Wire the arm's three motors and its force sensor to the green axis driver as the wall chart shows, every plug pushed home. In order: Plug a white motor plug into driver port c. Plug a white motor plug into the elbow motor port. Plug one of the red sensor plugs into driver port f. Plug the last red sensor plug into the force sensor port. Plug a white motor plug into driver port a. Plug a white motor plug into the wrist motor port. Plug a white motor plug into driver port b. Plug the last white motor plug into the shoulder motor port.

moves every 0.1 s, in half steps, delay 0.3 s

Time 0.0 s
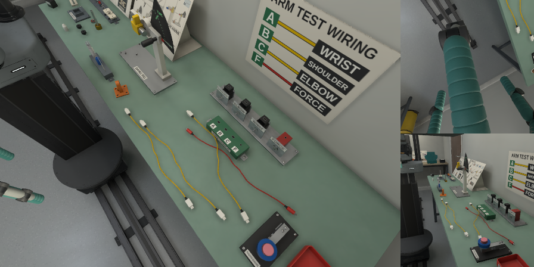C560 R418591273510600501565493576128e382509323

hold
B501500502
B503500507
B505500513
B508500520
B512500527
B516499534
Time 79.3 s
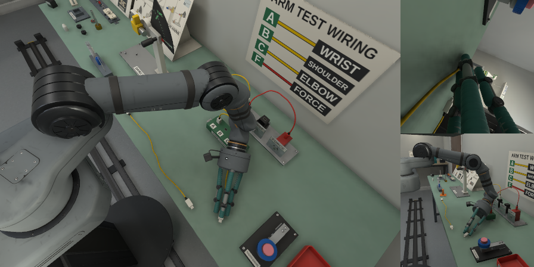C560 R522669277477543413578455457026e512586332

R503508499502500501490
R505506498502500501478
hold
R503506499501498498500
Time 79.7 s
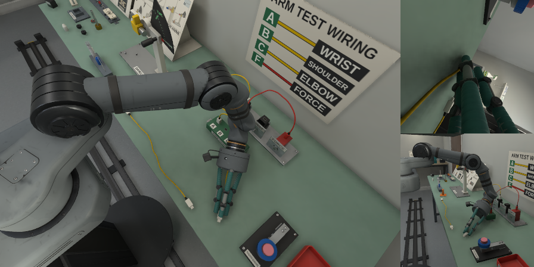C560 R521670277478543413578455458021e511586332

R503504499
R503496499
R503486499
R501470498
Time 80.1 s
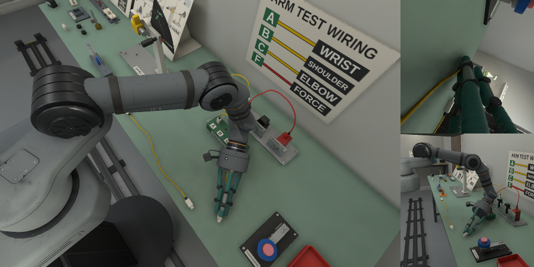C560 R521670277478543413578455458019e511586332

R500462500
R500474500
R500490500
hold
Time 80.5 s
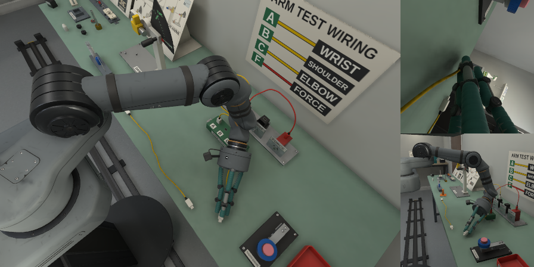C560 R522666277478544413578455458019e511582332

hold
hold
hold
hold
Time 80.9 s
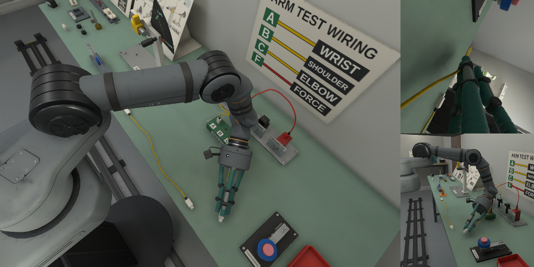C560 R522663277478544413578455458019e511579332

hold
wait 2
R501496503503502497500
R501490509508504495500
R500474517519508488500
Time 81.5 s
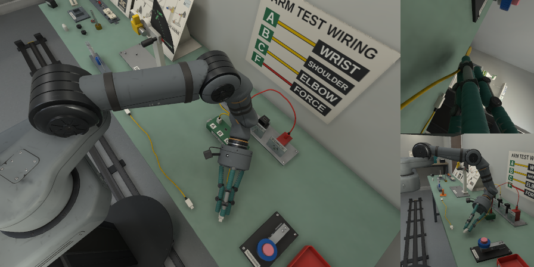C560 R522663277478544413578455458019e511579332

R501460526531512479500
R503452533539514476500e458384474
R504450536539516474500e452386469
R505450534539516476500e451396465
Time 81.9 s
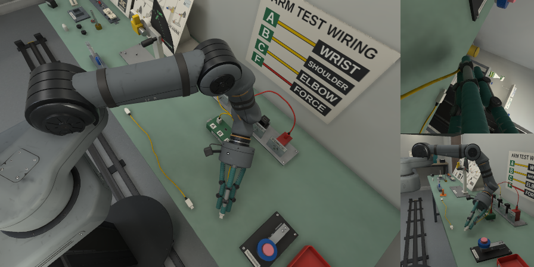C560 R522660279478554419574454450019e510572331

R506448534539516476500e446398463
R506450536541516477500e444406460
R505452538541516475500
R507456545541516475500
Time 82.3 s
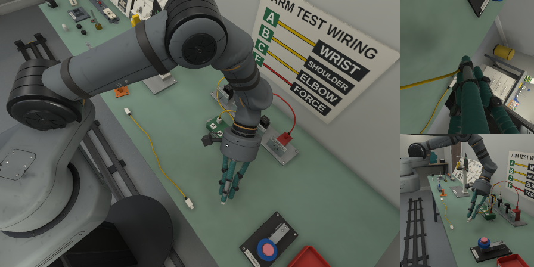C560 R523651286483576437560458432019e501547325

R507460550541516475500
R508464554541516477500
R509464557541514475500
R511464557541514475500
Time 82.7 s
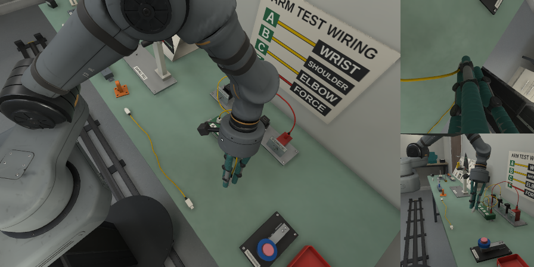C560 R524639296495595468543473414019e488529317

R510464559541514475500
R508464558541514475500
R511464557541514475500
R519468558536514477500
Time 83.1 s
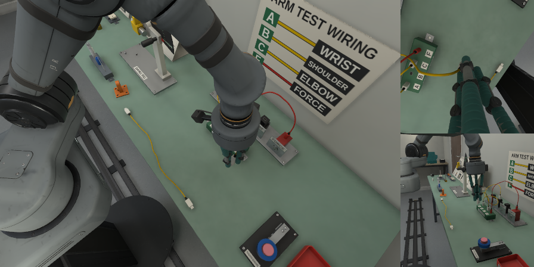C560 R526631308512599497529493404019e476518312

R533476561530510481500
R554490567519506488500
R574504572
R583514575503500499500
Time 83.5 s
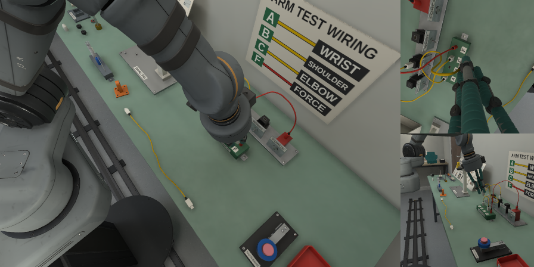C560 R530624320531593520519515403019e465514309

R581522575
R568536570
R557550566
R548558560
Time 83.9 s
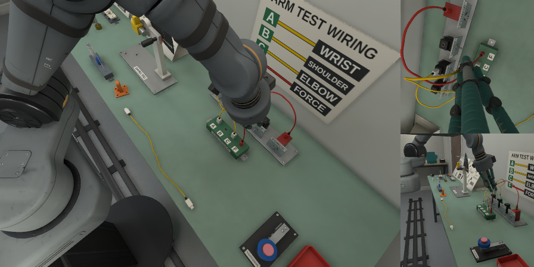C560 R545625335534591525518520404019e473519314

R543560556
R534554547
R523546536
R513530522
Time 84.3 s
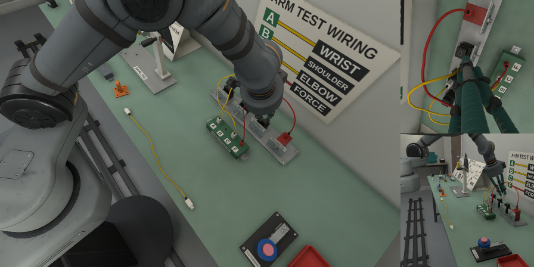C560 R557635348534591525518520404019e486528321

R504516512
R500508506
hold
hold
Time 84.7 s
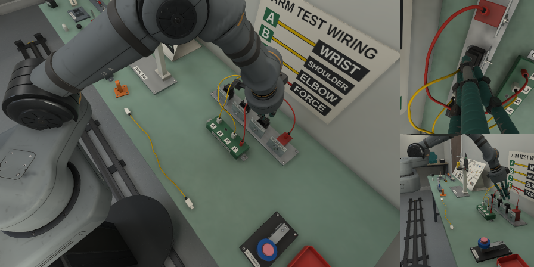C560 R561643354534591525518520404019e493537326

R500500500
hold
R500504500502500501500
R500510500504498501500
R501512498
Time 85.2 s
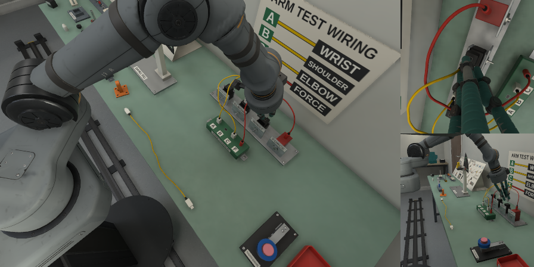C560 R561644355534590525518520404019e493537326

R501512498
R500510500
R500510500
R500510500
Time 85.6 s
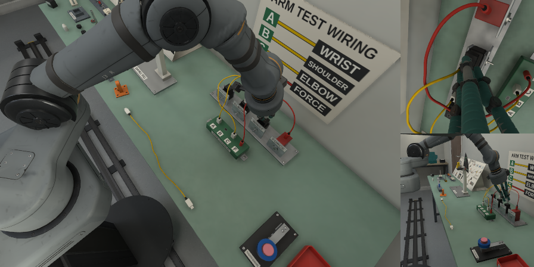C560 R561646355533590527519522404019e494539325

R500510500
R500510500
R500512500
R500516500
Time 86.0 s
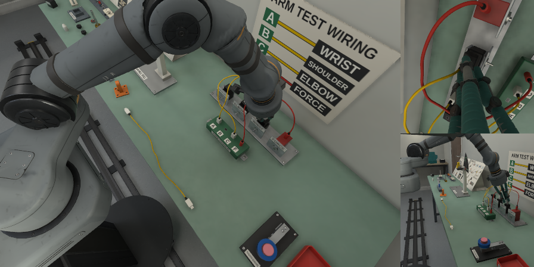C560 R561648355533590527519522404019e494541326

R498518499
R497520501
R497524501
R497526501
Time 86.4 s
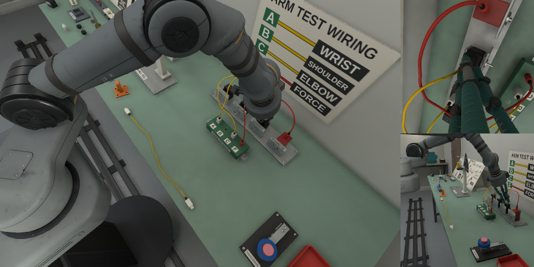C560 R561649355534590528519522404019e494542325

R497522501
hold
hold
R497514501
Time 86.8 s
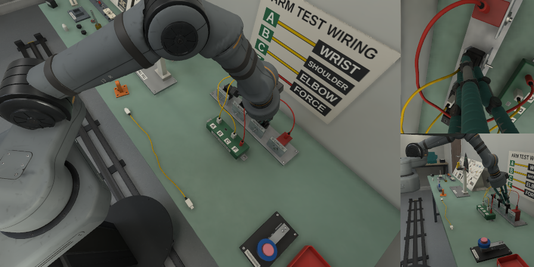C560 R561650355535590528519522404019e494544325

R497510501
R499506502
R500502500
R500500500
R500498500
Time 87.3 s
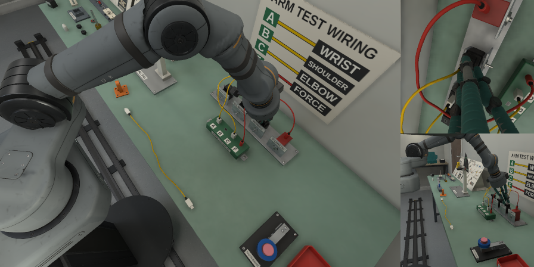C560 R561650355535590528519522404019e494543326

hold
hold
hold
R498498499500500500510
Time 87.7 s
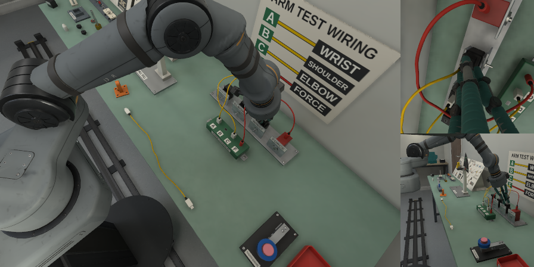C560 R561650355534590527519522404019e495543326

R498498499500500500509
hold
R499500502
R499498502
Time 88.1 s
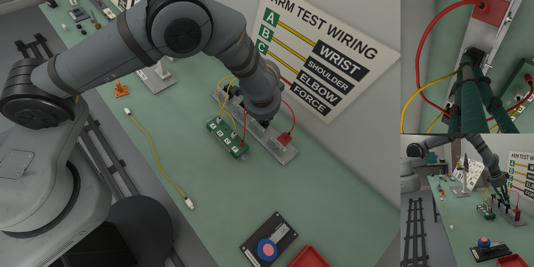C560 R561650355534590527519522404023e495543326

R498494499
R495482496
R494464493
R490450492
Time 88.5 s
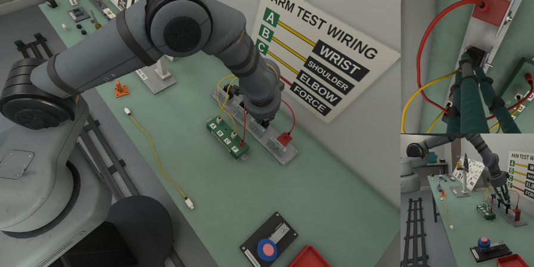C560 R561650355534590527519522404028e495542326

R487442489e476462491
R483430487
R478416483
R475406480
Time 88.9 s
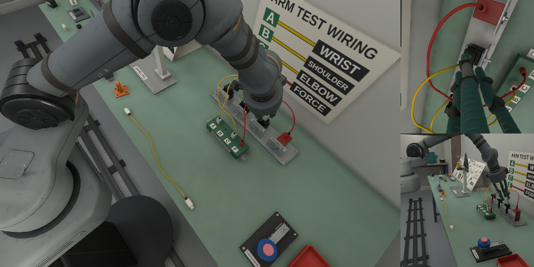C560 R560641353534590527519522404028e492537325

R475400476
R469406480500502504500
R460418487501506509500
R441442497501512520500
